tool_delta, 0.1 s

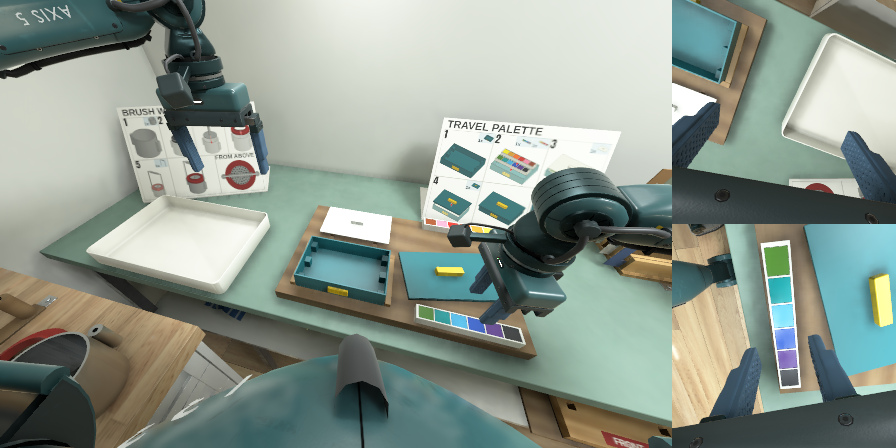R 247 352 184, 0 100 1, 13 -1 99, 44. L -186 193 358, 0 100 0, -100 0 8, 110. Base. Camera 480, 0 68 73, 100 0 0

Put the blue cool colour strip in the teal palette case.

R492499510500500514500 L500500500 B500500500
